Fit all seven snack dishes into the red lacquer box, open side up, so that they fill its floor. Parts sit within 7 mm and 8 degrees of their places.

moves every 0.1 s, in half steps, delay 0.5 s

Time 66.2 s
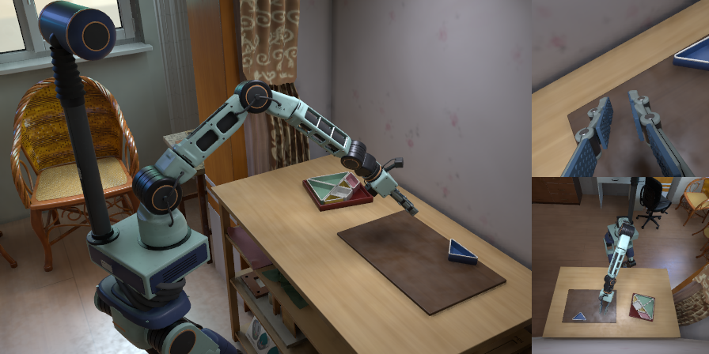C528 R608727614567574510514500401026e489626602

R537504422498528498500
R528504440498522498500
R516502467498512498500
hold
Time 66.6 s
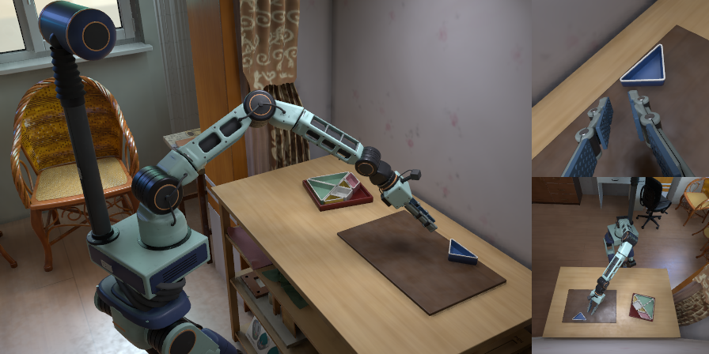C528 R618728593568573492488501401026e492639610

hold
hold
R518516495
R533532490
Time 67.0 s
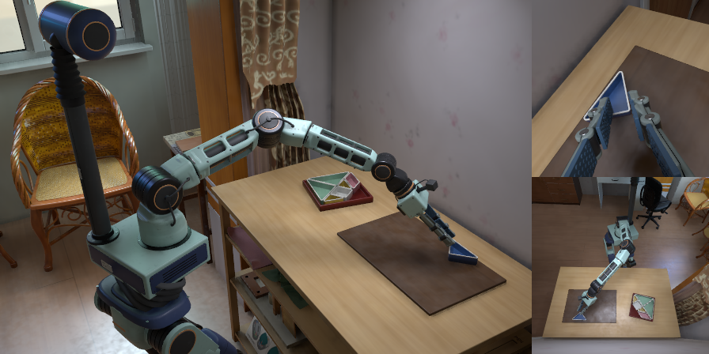C528 R626729576565572478468500405026e498654610

R531546488
R516542495
R506534498
R502526500
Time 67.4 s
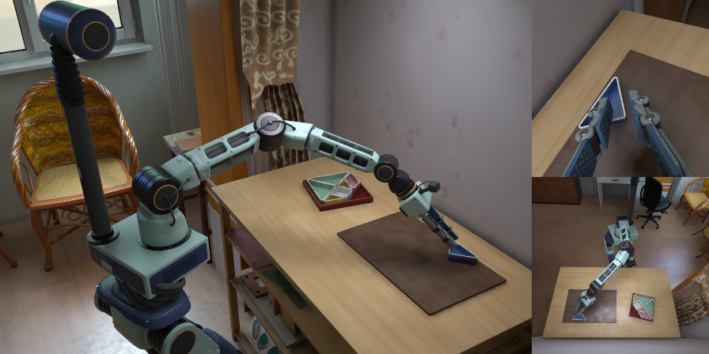C528 R627729575565572476466500406026e499655609

R500514500
R500504500
hold
R500500500502500500474
